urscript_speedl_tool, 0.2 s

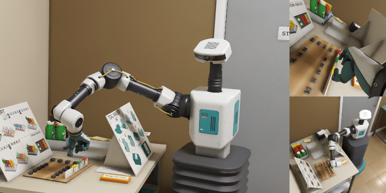R -288 524 1696, -15 99 7, 31 -2 95, 19, tips 17 23 107, 17 72 108, 6 43 74, -10 40 66, -22 39 60. Base. Camera 1470, 1 14 99, 100 -5 0

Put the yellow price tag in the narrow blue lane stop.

speedl(in_tool([-0.002, 0.000, -0.001, 0.00, 0.00, 0.00]), a=5)
rq_move(204)
set_thumb([0.000, 0.000, 0.000])
set_index([0.000, 0.000, 0.000])
set_middle([0.000, 0.000, 0.000])
set_ring([0.000, 0.000, 0.000])
set_little([0.000, 0.000, 0.000])
set_base([0.001, -0.002, 0.05])
